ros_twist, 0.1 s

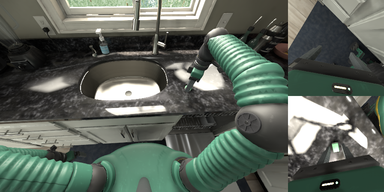R 463 -282 936, 0 0 -100, -84 54 0, 44. L 148 476 550, 0 -1 -100, 48 -88 0, 110. Base. Camera 104 -2 1364, 58 -3 -82, -5 -100 0

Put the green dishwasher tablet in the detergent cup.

right_twist: {linear: {x: 0.000, y: 0.000, z: 0.000}, angular: {x: 0.00, y: 0.00, z: 0.00}}
right_gripper: {position: 0.044}
left_twist: {linear: {x: 0.000, y: 0.000, z: 0.000}, angular: {x: 0.00, y: 0.00, z: 0.00}}
left_gripper: {position: 0.110}
cmd_vel: {linear: {x: 0.000, y: 0.000}, angular: {z: 0.00}}
